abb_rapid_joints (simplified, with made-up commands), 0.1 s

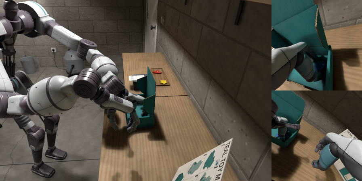R joints 72 32 -18 71 47 -80 -14, 909 -393 1029, 1 -1 -100, 94 34 1, 35, tips 22 30 153, 30 86 154, 5 85 154. L joints 91 -8 -80 43 28 -86 110, 922 -142 889, 15 -9 -98, -59 -81 -2, 58, tips 21 -19 154, 30 -97 155, 6 -97 155. Torso joints 501. Base. Camera 1114 -966 1568, -22 83 -51, 97 26 1
T_ROB_R: MoveAbsJ [72.0,32.3,-17.7,70.8,46.6,-79.6,-14.3], v10, fine, tool0;
T_ROB_R: g_MoveTo 34.9;
T_ROB_R: Set_thumb [21.8,30.4,153.1];
T_ROB_R: Set_index [29.6,85.9,154.5];
T_ROB_R: Set_middle [5.4,85.4,154.0];
T_ROB_L: MoveAbsJ [90.7,-7.8,-79.6,42.7,28.2,-86.2,110.4], v10, fine, tool0;
T_ROB_L: g_MoveTo 57.7;
T_ROB_L: Set_thumb [21.4,-18.6,153.6];
T_ROB_L: Set_index [30.3,-96.9,155.0];
T_ROB_L: Set_middle [6.3,-96.6,155.1];
Set_torso [500.6];
Set_base [0.0,0.0,0.0];

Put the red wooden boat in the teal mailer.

T_ROB_R: g_MoveTo 34.8;
T_ROB_R: Set_thumb [21.6,30.0,153.1];
T_ROB_R: Set_index [29.6,85.8,154.5];
T_ROB_R: Set_middle [5.4,84.8,153.9];
T_ROB_L: MoveAbsJ [90.8,-7.7,-79.6,43.1,28.1,-86.6,110.4], v20, fine, tool0;
T_ROB_L: g_MoveTo 57.5;
T_ROB_L: Set_thumb [20.9,-18.2,153.7];
T_ROB_L: Set_index [30.3,-96.6,155.0];
T_ROB_L: Set_middle [6.3,-96.4,155.1];
